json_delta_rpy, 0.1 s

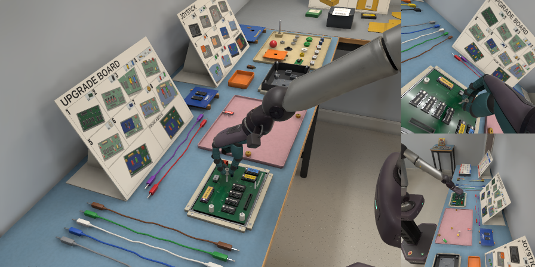R 519 143 53, 0 -1 -100, 100 0 0, 2, tips 15 37 125, 24 55 126, 6 54 125, -10 43 55, -22 42 50. Base. Camera 276 859 693, 33 -75 -57, -92 -39 -3

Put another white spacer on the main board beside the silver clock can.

{"arm": {"position": {"x": 0.5, "y": 0.1, "z": -1.0}, "grip": 0.00}}
